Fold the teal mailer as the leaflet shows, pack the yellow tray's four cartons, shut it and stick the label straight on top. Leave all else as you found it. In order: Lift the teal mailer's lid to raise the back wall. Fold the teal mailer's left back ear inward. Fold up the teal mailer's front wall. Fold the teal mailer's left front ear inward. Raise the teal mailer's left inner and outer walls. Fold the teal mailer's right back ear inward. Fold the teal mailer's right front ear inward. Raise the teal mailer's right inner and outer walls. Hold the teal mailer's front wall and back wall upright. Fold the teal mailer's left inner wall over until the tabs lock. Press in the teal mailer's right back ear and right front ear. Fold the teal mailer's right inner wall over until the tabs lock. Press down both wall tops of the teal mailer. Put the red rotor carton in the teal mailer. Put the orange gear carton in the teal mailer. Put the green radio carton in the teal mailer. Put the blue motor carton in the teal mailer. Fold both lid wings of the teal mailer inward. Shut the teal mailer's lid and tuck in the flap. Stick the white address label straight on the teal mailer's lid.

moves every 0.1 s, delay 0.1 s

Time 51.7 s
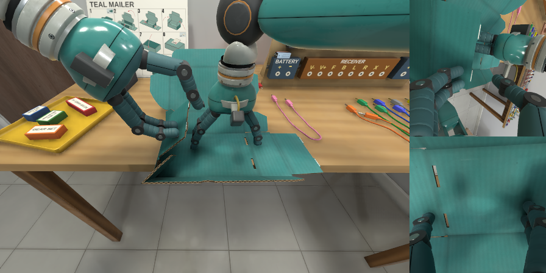C542 R511560315500600500400500497126t500423645i512576646m488576645e577494280 L485530301567572516571431516042t500531645i512470647m488473646e382502250 E500542

L446496500499491500500m500499500
L447504501499490500500m500498500
L452511501500490500500m500498500
L470509501500493500500m500498500
hold
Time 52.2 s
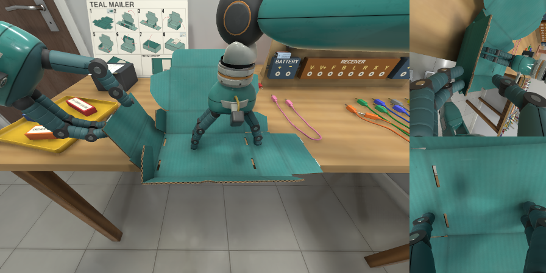C542 R511560315500600500400500497126t500423645i512576645m488576645e577494280 L457531301564572527566431529043t500531645i512470647m488471646e368494232 E500542

hold
L501501501
R501507498t500512504i500494503m500493502 L499499501t500504500i500496499m500496500
R501493498t500515502i500489502m500487501 L491486501501502502500t500513500i500487499m500487500
R505478499499501501500t500514501m500488501 L485472503502505505500t500520500i500479500m500479501
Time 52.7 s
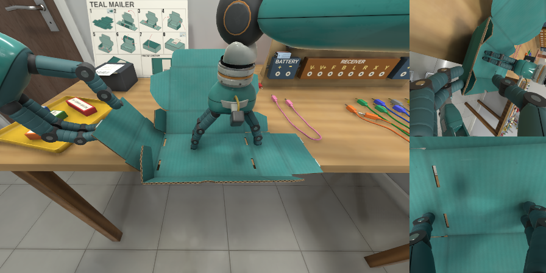C542 R511559314500600500400500497126t500425645i512576646m488575646e577494280 L456531301564572527566431529046t500533645i512469647m488469646e367492231 E500542

R521473501497509504500t500509499i500488500m500488500 L494470505505511512500t500524500i500475500m500475500
R540478502494518507500t500505498i500490499m500489499e540490489 L509478507507518518500t500518500m500482500
R550485502492522507500t500505499i500490499m500488500e546492484 L525489510507521521500
R550485503492522507500t500505500i500489500m500488500 L535497511507520522500
R546487503491522507500t500506500i500488500m500487500 L540503510508520522500
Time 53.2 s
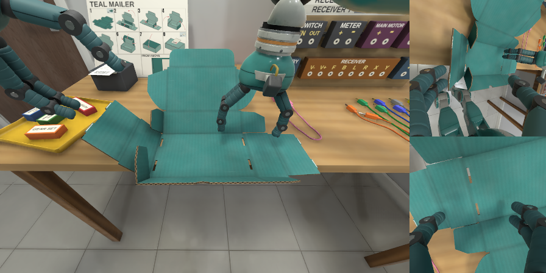C542 R528547315490599493403492523097t500441645i512556647m488554646e597489274 L459519305547586521587451501098t500558646i512443647m488443647e375484253 E500542

R539490505492522507500t500507500i500488500m500488500 L542506509508520521500
R528498508492522507500t500508500i500488500m500488500 L543511509507520520500
R518504511492522507500t500508500i500488500m500488500 L541516509507518519500
R513507511492522507500t500508500i500488500m500488500 L536528507506514515500
R513506511493522507500t500509500i500489500m500495500 L530539505504511512500
